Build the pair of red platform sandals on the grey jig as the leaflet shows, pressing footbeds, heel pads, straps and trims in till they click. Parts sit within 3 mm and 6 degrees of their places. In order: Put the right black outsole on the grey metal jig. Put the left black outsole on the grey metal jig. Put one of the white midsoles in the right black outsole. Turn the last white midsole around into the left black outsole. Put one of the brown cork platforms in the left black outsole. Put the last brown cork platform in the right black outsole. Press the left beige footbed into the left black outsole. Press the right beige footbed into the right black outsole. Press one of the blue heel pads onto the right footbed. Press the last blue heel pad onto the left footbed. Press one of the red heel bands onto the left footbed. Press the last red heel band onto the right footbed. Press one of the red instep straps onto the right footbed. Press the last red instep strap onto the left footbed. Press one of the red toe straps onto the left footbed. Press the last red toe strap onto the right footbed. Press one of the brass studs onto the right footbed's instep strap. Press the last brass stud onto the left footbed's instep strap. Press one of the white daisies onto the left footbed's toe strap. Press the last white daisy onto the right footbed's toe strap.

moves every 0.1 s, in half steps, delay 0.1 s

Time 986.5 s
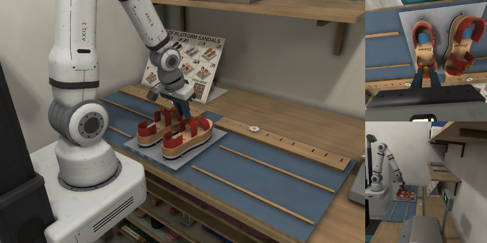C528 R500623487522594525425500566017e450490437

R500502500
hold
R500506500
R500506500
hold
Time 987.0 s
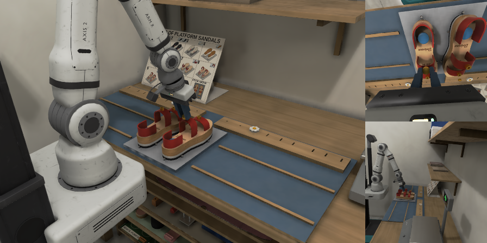C528 R500624487522594525425500566017e451490438

hold
hold
R500492500
R500486500
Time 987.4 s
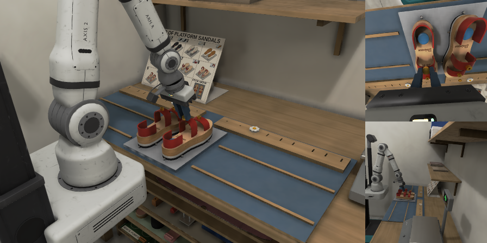C528 R500624487522594525425500566017e451490438

R502480502497500504500
R503478505491500509500
R505484507484500514500
R507492507477500519500
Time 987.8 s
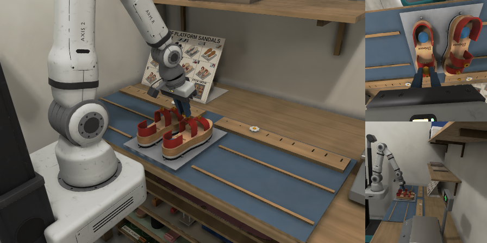C528 R500621487519596522425499566017e449490437

R509500507475500520500
R509506507475500520500
R505510505481500515500
R504510503488500510500
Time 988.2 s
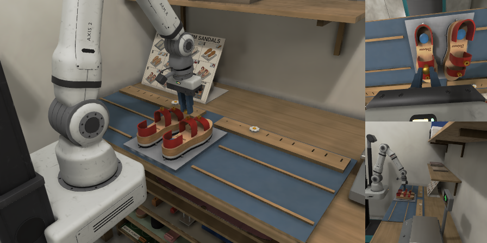C528 R502620489505600506425500566017e455492443

R502506500495500505500
R500502500498500502500
hold
hold
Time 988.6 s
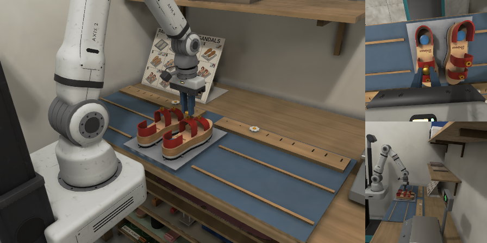C528 R502622489500600500425500566017e458493446

hold
R500504500
R500506500
R500508500
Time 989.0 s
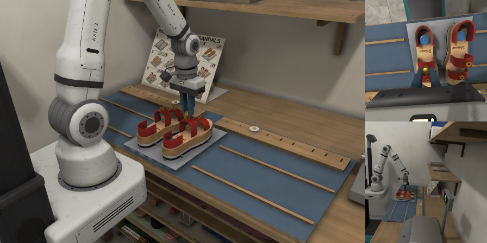C528 R502622489501600500425500566017e458493446

R500508500
R500510500
R500510500
R498508500
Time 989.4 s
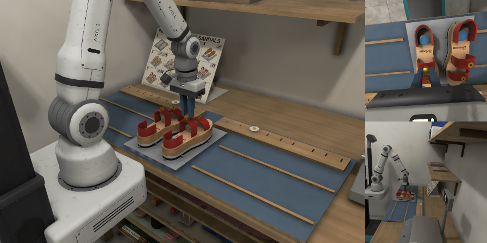C528 R502624489501600500425500566017e460494448

R498508500
hold
hold
R500504498
R500500498500500502515
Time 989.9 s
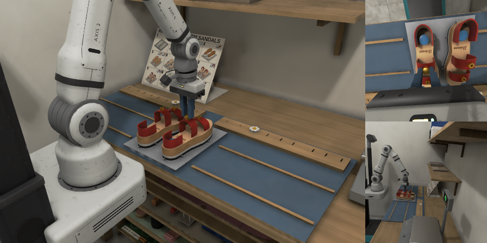C528 R502625489501600500425501566017e460494448

R500500500500500502511
R500500500500500500500
hold
hold
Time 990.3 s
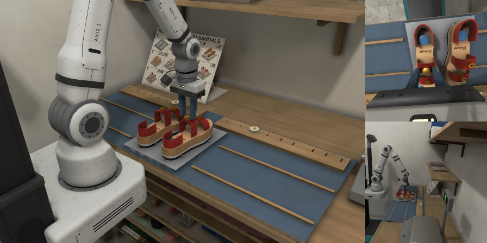C528 R502625489500600500425500566031e460494448

hold
R500498500
R500490500
R500480502
R498470512
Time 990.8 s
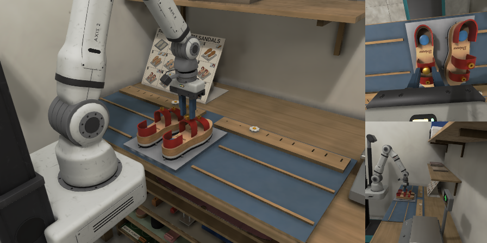C528 R502624489500600500425500566028e460494448

R500470526
R500488553
R499510573
R497526587
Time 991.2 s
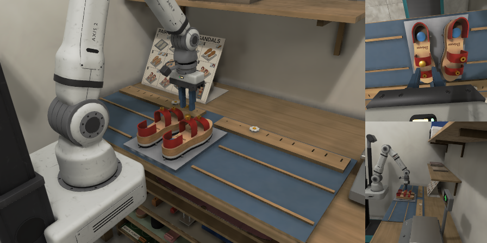C528 R502619495501600500425500566028e458494448

R498534593
R498538595
R498538595
R498538593
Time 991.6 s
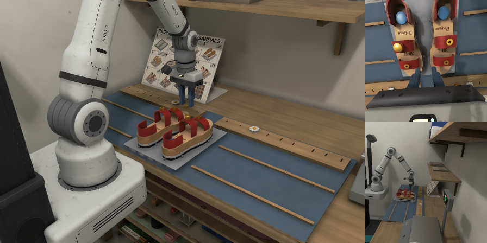C528 R502626514500600499425501566028e464500462

R498538593
R498538593
R498538593
R498538593502498500500
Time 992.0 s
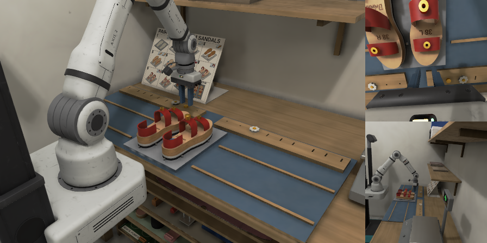C528 R502634534500600499425501566028e467510477

R498538593
R499536589
R498534583
R498526564
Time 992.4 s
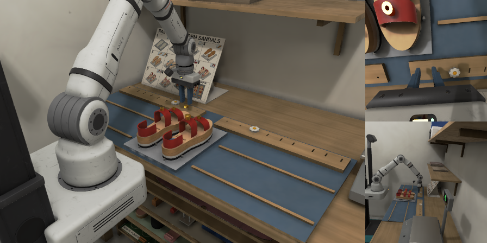C528 R502642553500600500425500566028e469522491

R500516542
R501506518
hold
hold
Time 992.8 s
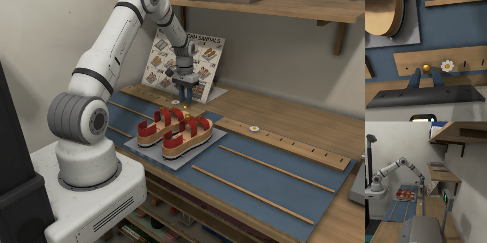C528 R502646563500600500425500566028e470529497

R500498500
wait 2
R500502500
R500508500
R500514500
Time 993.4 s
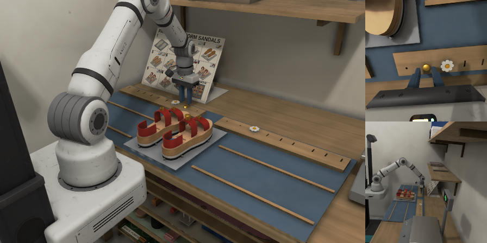C528 R502646563500600500425500566028e470529497

R500516500
R500516500
R500516500
R500512500
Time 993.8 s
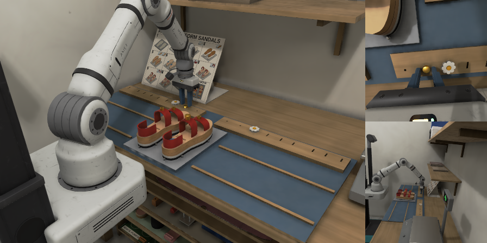C528 R502649563500600500425500566028e470531498

R500506500
R500502500
R500500498500500500472
hold
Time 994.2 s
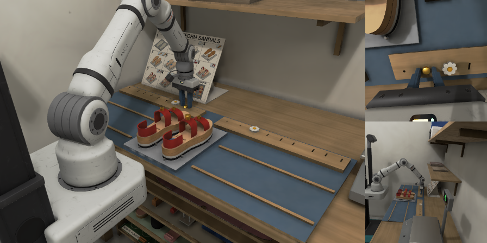C528 R502651563500600500425500566028e471532499

hold
hold
R500500500
hold
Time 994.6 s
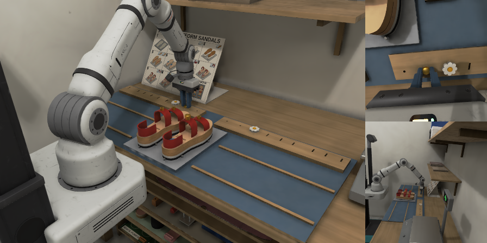C528 R502651563500600500425500566018e471532499

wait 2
R500494500
R500486500
R499472496
R496462489
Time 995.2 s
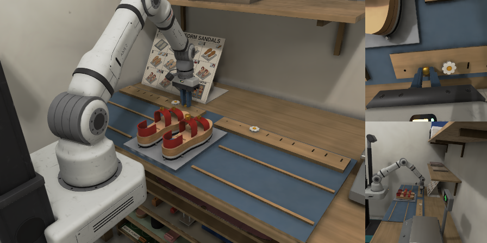C528 R502649563500600500425500566017e470531498

R488458472
R481456455
R474456433
R470456421
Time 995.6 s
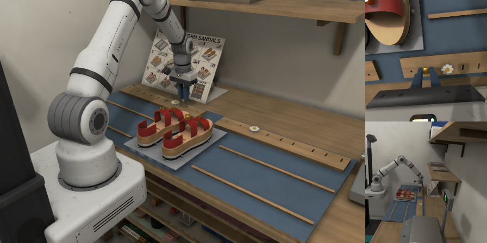C528 R499640556500600501425500566017e468523493

R466456414
R466456414
R466458414
R466458414
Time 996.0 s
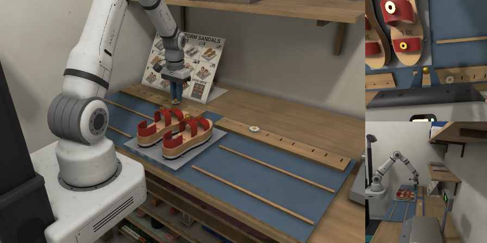C528 R492631538500600501425500566017e462510480

R464460414498502500500
R464462414
R466470416
R471478421
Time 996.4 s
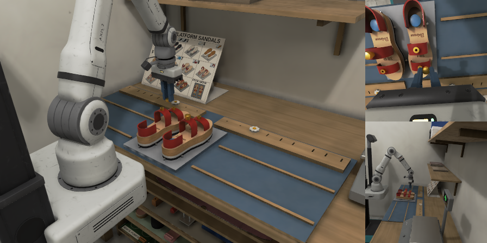C528 R484623520501600501425500566017e455499464

R477490440
R484500461
R493504483
hold
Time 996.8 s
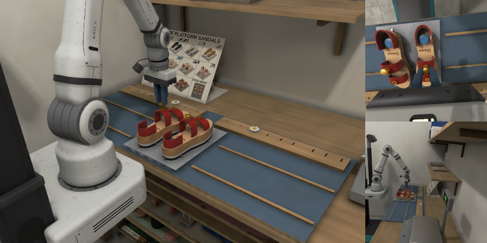C528 R480622509501600500425500566017e451494454

hold
R500498500
hold
R500502500
R500506500
R500510500
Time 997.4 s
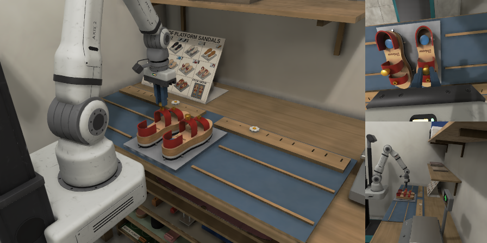C528 R480622509501600500425500566017e451494454

R500510500
R500510500
R500508500
R498508500
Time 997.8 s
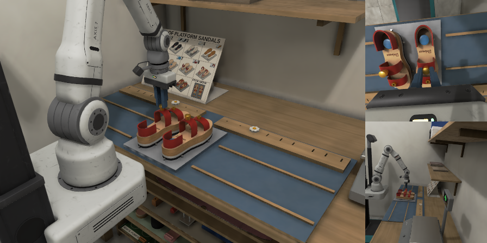C528 R480624509501600500425500566017e452495455

R498508500
hold
R500506498
hold
hold
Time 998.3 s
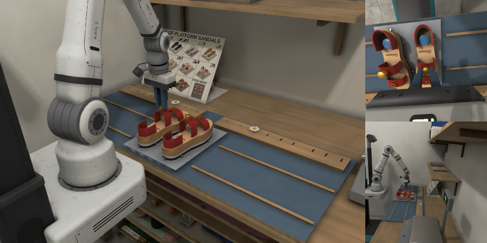C528 R480625509501600500425500566017e452495456

R500502498
R500500498500500502515
R500500498500500502511
hold
hold
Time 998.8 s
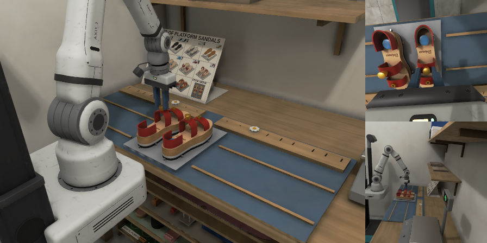C528 R480625509500600500425500566028e452495456

R500498500
R500488500
R500476502
R501464506
R502460516
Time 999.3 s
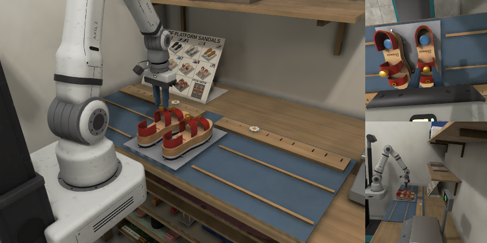C528 R480622509500600500425500566028e451494454

R506478541
R509506564500500500519
R513530585
R516542593
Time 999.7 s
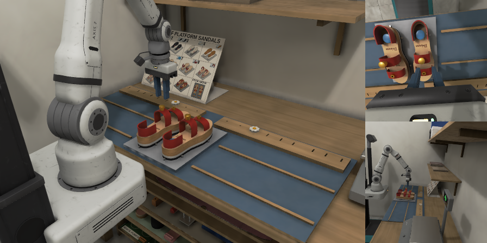C528 R481618517500600500425500566028e451495457

R516548597
R515550599
R515548599
R515548599
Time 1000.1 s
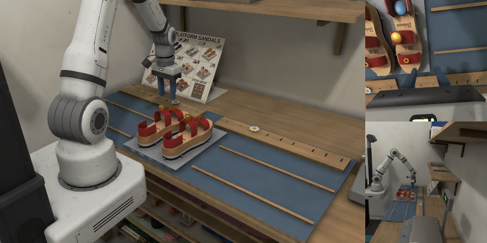C528 R484628537500600500425500567047e457505475

R515548599502498498500
R516550597
R514548595
R513544589
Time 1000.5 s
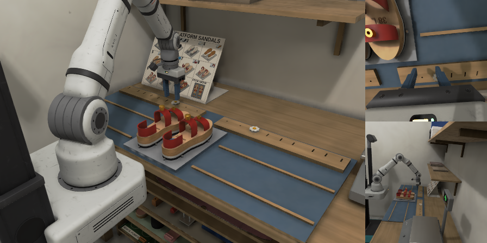C528 R488638557500600500425501566047e461519491

R510532568
R508520544
R505508521
hold
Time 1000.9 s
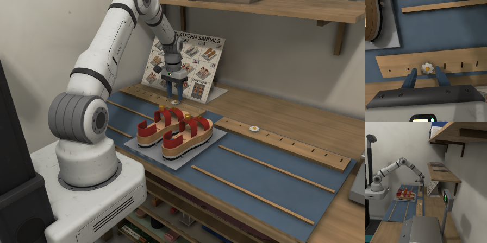C528 R490645572500600500425500566047e463532501

hold
hold
hold
R500504500
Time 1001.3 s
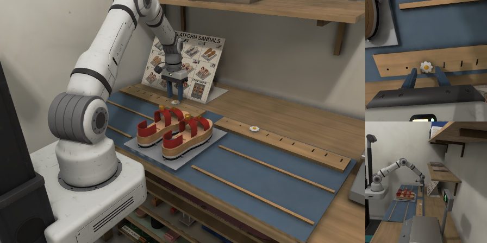C528 R490645573501600500425500566047e463532502

R500508500
R500514500
R500518500
R500520500
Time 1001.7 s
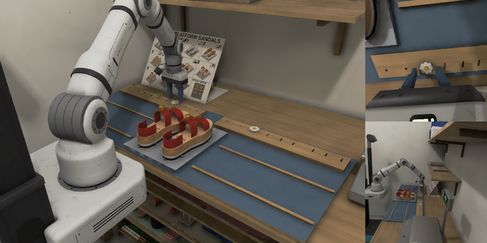C528 R490647573501600500425500566047e464533502

R500516500
R498510498
R498506498
R500504500
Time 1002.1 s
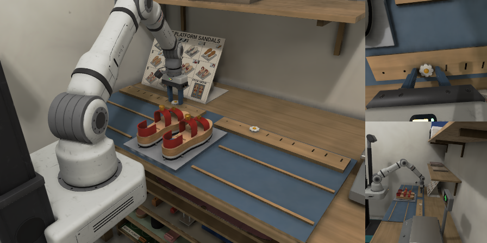C528 R490650573501600500425500566047e464535504

hold
hold
R500498498500500500460
R500500500500500500460
R500500500500500500460
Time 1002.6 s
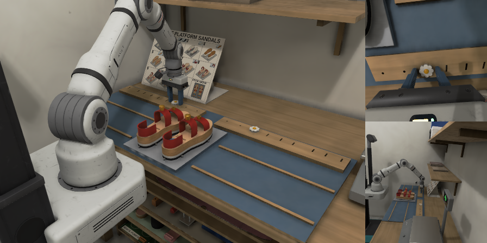C528 R490651573501600500425500566047e464535504

R498500500500500500460
hold
hold
hold
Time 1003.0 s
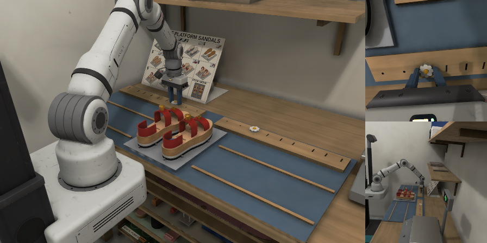C528 R490651573501600500425500566035e464535504

hold
R500492500
R500484498
R501470496
R501460490
R501456470
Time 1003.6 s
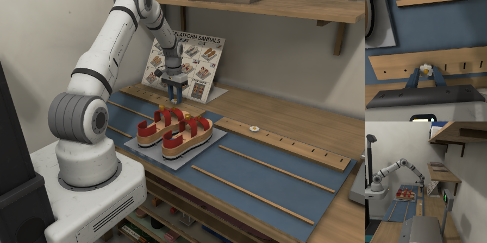C528 R490648572501600500425500566035e464533503

R500456447
R499458423
R500460407
R499460399
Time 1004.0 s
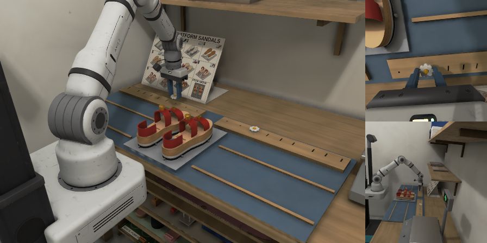C528 R490639562501600501425500566035e463522494

R499460397
R499462397498502500500
R499464399
R500470403
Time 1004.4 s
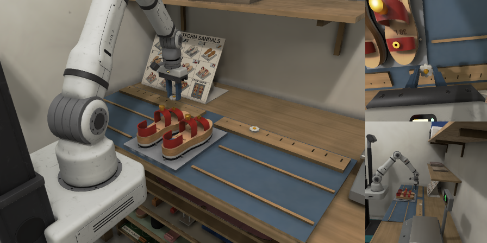C528 R490631541501600501425500566035e461509479

R500480409
R500494431
R501502456
R501504478
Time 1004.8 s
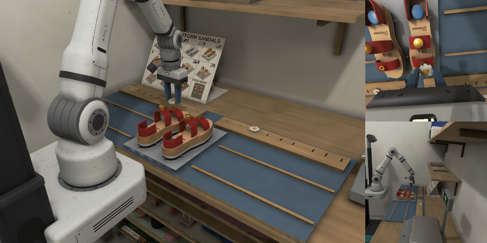C528 R490627523501600501425500566035e458501466

hold
hold
hold
R500502502
R500504502
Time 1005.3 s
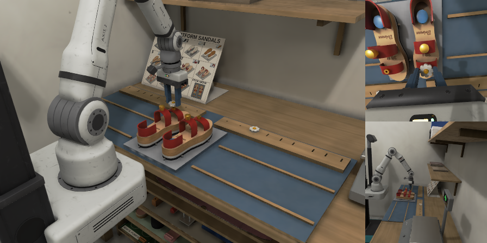C528 R490627520501600500425500566035e458500465

R500508502
R500508500
R498508500
R498510500
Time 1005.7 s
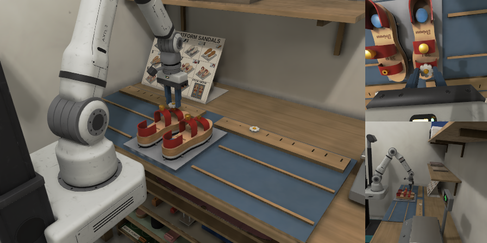C528 R490629520501600500425500566035e459501466

R500510500
R500510498
R500508498
hold
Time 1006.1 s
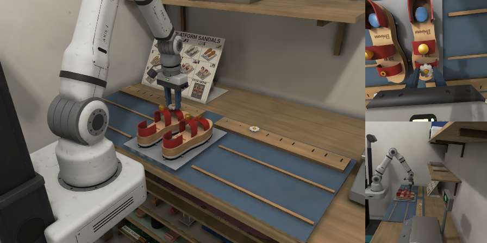C528 R490630520501600501425500566035e459501467

hold
R500504498
R500500498500500500514
R500500498500500500511
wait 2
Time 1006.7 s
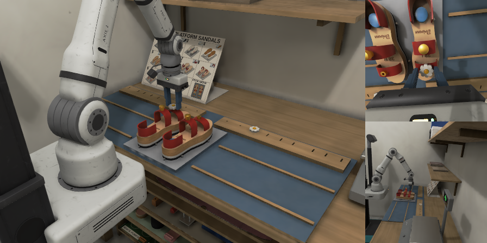C528 R490630520501600501425500566045e459501467

R500498500
R500490500
R502478500
R510468500
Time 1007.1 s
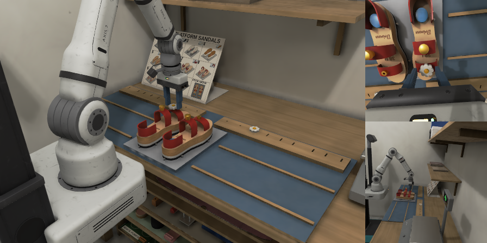C528 R490629520501600500425500566046e459501467

R525466496
R552482492
R574500489
R589516487
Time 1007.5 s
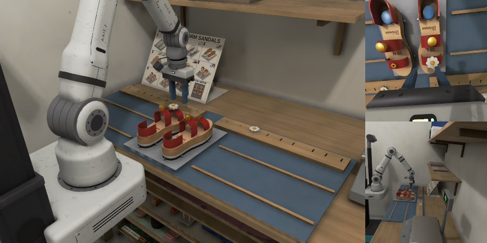C528 R497624519501600501425500566046e460499463

R595522486
R595528486
R595532486
R595532486
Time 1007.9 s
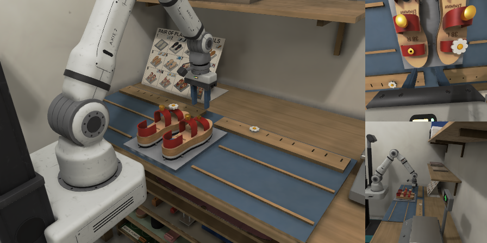C528 R517629516500600500425500566046e471504466

R595532486
R593532486500498500500
R593532486
R595532486
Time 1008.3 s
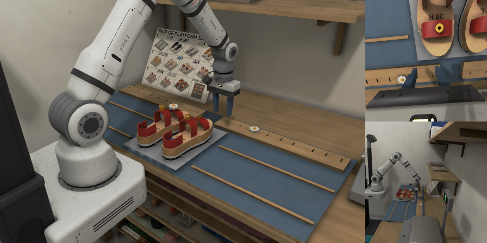C528 R537636512500600500425499566046e484512468

R593532486
R591532487
R583530488
R564522491
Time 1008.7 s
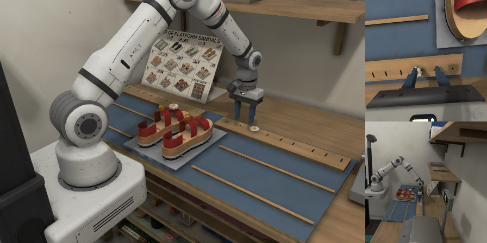C528 R556643510500600500425500566046e497523469

R541514494
R519506497
hold
hold
